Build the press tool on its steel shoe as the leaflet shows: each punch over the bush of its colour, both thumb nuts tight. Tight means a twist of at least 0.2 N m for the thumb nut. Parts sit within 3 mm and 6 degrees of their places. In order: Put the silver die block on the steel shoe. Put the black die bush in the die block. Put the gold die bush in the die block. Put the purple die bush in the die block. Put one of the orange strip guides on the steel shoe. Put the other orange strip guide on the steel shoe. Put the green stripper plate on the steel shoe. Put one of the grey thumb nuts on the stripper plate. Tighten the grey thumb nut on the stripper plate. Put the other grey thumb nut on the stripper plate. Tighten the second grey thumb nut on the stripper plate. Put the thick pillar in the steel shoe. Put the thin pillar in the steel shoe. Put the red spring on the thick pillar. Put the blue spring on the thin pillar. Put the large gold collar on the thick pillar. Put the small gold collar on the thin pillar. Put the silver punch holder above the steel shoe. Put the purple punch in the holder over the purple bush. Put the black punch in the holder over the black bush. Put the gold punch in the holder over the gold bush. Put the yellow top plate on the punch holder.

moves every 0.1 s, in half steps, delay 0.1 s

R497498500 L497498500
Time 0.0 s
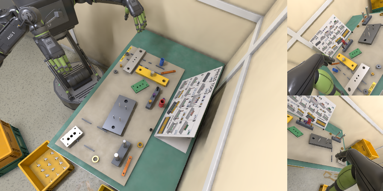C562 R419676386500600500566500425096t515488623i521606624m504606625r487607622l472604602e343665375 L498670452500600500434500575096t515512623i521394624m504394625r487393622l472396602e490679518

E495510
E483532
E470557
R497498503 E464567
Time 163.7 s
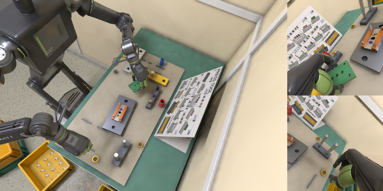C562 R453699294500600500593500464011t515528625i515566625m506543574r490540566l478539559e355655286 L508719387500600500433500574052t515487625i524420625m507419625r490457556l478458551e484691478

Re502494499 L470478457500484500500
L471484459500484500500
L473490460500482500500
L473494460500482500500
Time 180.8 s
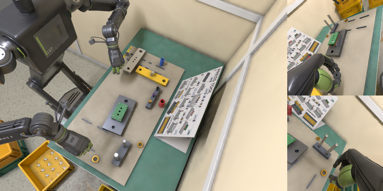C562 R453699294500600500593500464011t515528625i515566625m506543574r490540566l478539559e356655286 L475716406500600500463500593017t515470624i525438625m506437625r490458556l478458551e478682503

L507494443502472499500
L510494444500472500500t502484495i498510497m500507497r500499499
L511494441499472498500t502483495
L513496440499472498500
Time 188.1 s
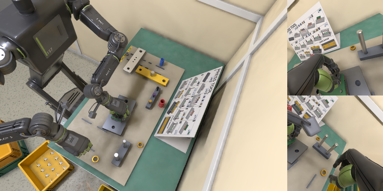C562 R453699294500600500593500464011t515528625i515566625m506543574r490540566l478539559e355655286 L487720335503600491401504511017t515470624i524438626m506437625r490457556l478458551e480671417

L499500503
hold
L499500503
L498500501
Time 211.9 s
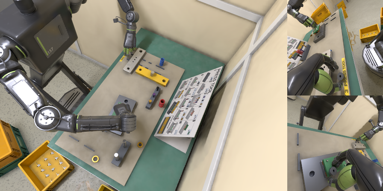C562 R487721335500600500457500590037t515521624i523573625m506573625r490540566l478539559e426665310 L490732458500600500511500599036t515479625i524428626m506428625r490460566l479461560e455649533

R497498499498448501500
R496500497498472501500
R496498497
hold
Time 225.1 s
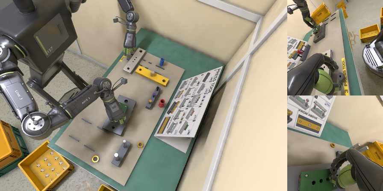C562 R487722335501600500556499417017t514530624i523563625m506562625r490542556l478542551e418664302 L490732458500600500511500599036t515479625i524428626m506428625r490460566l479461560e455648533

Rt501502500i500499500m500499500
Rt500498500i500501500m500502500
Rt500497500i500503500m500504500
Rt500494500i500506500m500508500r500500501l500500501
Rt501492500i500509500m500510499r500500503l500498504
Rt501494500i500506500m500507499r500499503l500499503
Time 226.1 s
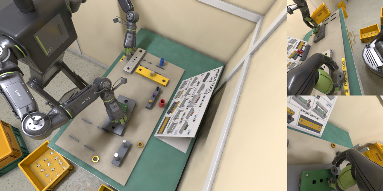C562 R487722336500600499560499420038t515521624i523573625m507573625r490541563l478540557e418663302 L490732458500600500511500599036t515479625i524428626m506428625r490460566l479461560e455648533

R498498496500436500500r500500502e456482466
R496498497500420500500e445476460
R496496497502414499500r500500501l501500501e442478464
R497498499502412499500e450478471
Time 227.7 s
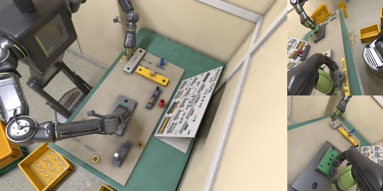C562 R487721335500600499527501596038t515521624i523573625m507573625r490540566l479539559e410658296 L490732458500600500511500599036t515479625i524428626m506428625r490460566l479461560e455648533

R497498499500412500500e574506559
R498498501500412500500e576498568
R497500499498412501500e575498575
R496496497498424501500e560494568
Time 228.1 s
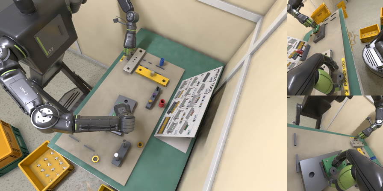C562 R487722336500600501461499592038t515521624i523573625m507573625r490540566l479539559e426660308 L490733458500600500511500599036t515479625i524428626m506428625r490460566l479461560e455649533

R496496497497442499500
R496498497497464499500
hold
R496498497498498501500
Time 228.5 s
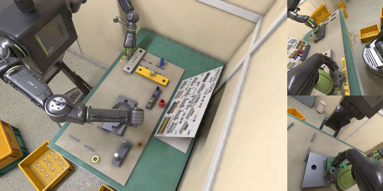C562 R487721335500600501430500572038t515521624i523573625m507573625r490540566l479539559e435659318 L490732458500600500511500599036t515479625i524428626m506428625r490460566l479461560e455648533

hold
Ri500499500m500499500
Rt500504500i500496500m500495500
R496500500i500496500
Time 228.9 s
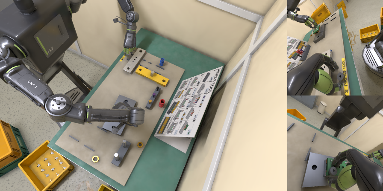C562 R487721335500600500430500572037t515521624i523572625m507572625r490540566l479539559e435659319 L490732458500600500511500599036t515479625i524428626m506428625r490460566l479461560e455648533

Ri500496500m500495500
Rt500503500i500496500m500495500
R497498499i500496500m500495500
Rt500503500i500496500m500495500
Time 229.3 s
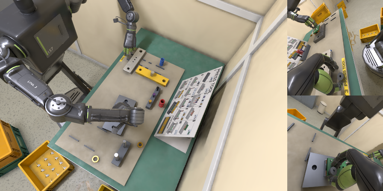C562 R487722335500600500430500572026t515525624i523567625m507565625r490540566l479539559e435659319 L490732458500600500511500599036t515479625i524428626m506428625r490460566l479461560e455648533

Rt500503500i500495500m500495500
Rt500503500i500495500m500500499
Rt500499500i500499500m500498499
Rt500506499i500498499m499495498r500500499
Rt501511497i499496498m499493498r500500497l500500497
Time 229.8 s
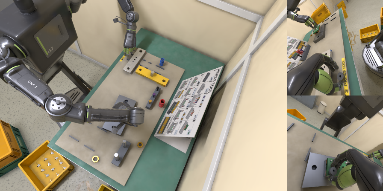C562 R487721335500600500430500572022t515526624i524563626m507563625r490540566l479539559e435659319 L490732458500600500511500599036t515479625i524428626m506428625r490460566l479461560e455648533

Rt501512497i499495498l501500497
Ri499494498m500493498r500500497
Rr500500497l501501497
hold
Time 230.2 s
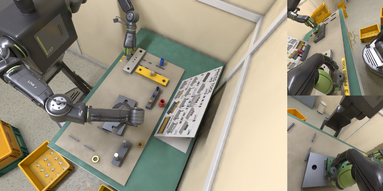C562 R487722335500600500430500572019t515528624i524563625m506562625r490540562l479539556e435659319 L490732458500600500511500599036t515479625i524428626m506428625r490460566l479461560e455649533

Rr500500497l500500498
R497498499500508500500t500512497r500500497l500500498
R497498499500520500500
R497498499499536498500m500493497r500501498l500501498
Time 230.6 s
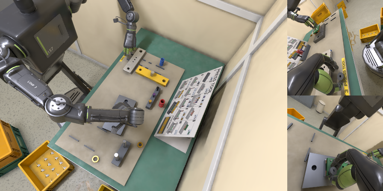C562 R487722335499600500434500575019t515528624i524563625m506562626r490540559l479539553e435659319 L490732458500600500511500599036t515479625i524428626m506428625r490460566l479461560e455649533

R496498497499552498500t501512497i499494498
R496498497500560500500t502512497l500501499
R497498499502562499500t502513497i499493499m499492497r499501499l500501499e454498451
R496498500502562499500t503515496i499493498m499491496
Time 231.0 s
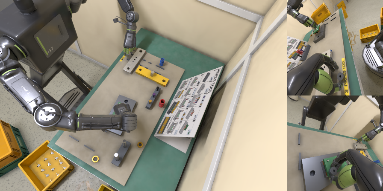C562 R487722335500600499467501595018t514529624i524562625m506562625r490541557l479541551e427660310 L490732458500600500511500599036t515479625i524428626m506428625r490460566l479461560e455649533

R495498498502562499500i498492498r500501499
R496498500500562500500r500501499l500501500
R496498500499564498500
R496498500501562497500e450488467
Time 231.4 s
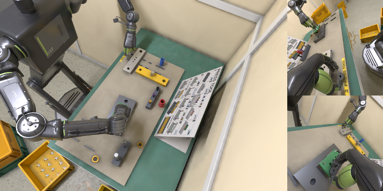C562 R487722335499600499514501599018t514529624i523562625m506561625r490542556l478542551e416660300 L490732458500600500511500599036t515479625i524428626m506428625r490460566l479461560e455649533

R497498499502562499500
R497498499500562500500
R497498499499562498500
R497498499499562498500t504514496i499494498m500493498r500501500
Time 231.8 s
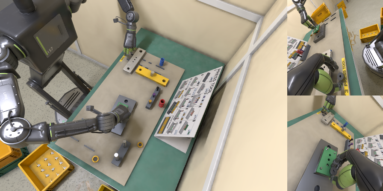C562 R487722335500600499558501581018t514529624i523562625m506561625r490543556l478542551e406657294 L490733458500600500511500599036t515479625i524428626m506428625r490460566l479461560e455648533

R496500500500562500500t504516495i499493497m500492497e484462490
R496500500502562499500e490464494 Le500504500
R496500500502560499500e489492496
R496500500500560500500e495510498
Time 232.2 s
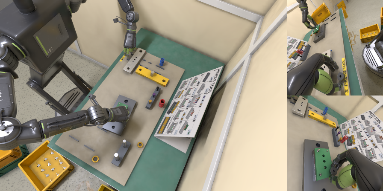C562 R487722335501600500588500547017t515529624i523562625m506561625r490543556l478542551e402650291 L490733458500600500511500599036t515479625i524428626m506428625r490460566l479461560e455648533

R496500500500562500500
R496500502500562500500
R498498501500564500500
R496498502500564500500
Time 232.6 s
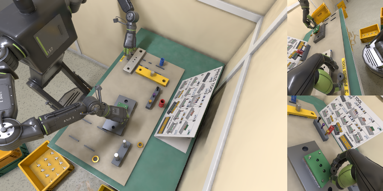C562 R487722335501600500600499502017t515530624i523562625m506562625r490543556l478542551e401653291 L490732458500600500511500599036t515479625i524428626m506428625r490460566l479461560e455648533

R496498502500562500500
R498498501498562501500e542512522
R496498502499564503500e546508526
R496498502498564501500e548512530
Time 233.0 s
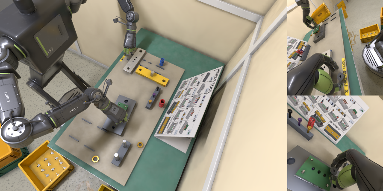C562 R487722335501600500590499457017t515530624i524562625m506561625r490543556l478542551e407657294 L490733458500600500511500599036t515479625i524428626m506428625r490460566l479461560e455649533

R499498503500562500500e550514533
R499498503500556500500e545514532
R496498502499544503500
R498498501499528503500
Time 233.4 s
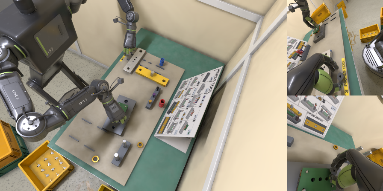C562 R487722335501600500563499423017t515530623i524563625m506562625r490543556l478542551e416659300 L490732458500600500511500599036t515479625i524428626m506428625r490460566l479461560e455649533

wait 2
Rt502511497i499493498m500493497
Rt501504499i500498499m500498499
Rt500499500i500501500m500501500
Rt500497500i500503500m500503500
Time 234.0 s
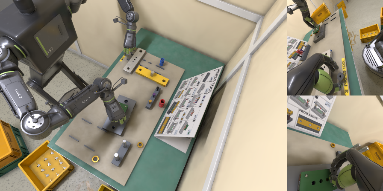C562 R487722335500600499557499418019t515529624i524563625m505562626r490543556l478542551e419660302 L490732458500600500511500599036t515479625i524428626m506428625r490460566l479461560e455649533

Rt500495500i500505500m500505500
Rt500492500i500509500m500511499r500498503l501498502
Rt500495500i500507500m501511499r500499503l500499503
Rt500497501m501505500r500498506l501498505
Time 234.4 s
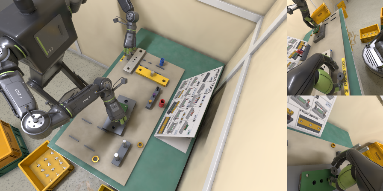C562 R487722336500600499557499418034t515522624i524571625m505571625r490542558l478541552e419660302 L490732458500600500511500599036t515479625i524428626m506428625r490460566l479461560e455649533

R496498497500498500500r500499504l500499504
R497500499500482500500m500498500
R497498499500462500500i500500501r500500502l500500502
R496498497500440500500m500499500r500500502
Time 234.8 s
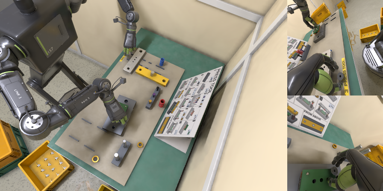C562 R487722336500600499565500424038t514521625i524573625m506573625r490541562l478540557e418660301 L490732458500600500511500599036t515479625i524428626m506428625r490460566l479461560e455649533

R496498497500422500500r500500502l500500502e446480462
R496498500502414499500r500500502e445476465
R497496499502414499500e450476471
R497496499500412500500l501499501e458478478
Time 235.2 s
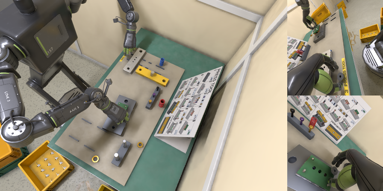C562 R487722336500600500596500472037t515521625i524573626m506573625r490541565l478540559e408656294 L490733458500600500511500599036t515479625i524428626m506428625r490460566l479461560e455649533

R497496499500414500500e476468487
R499498498502426499500e493462495
R499498498502436499500e499476498
R498496496502442499500
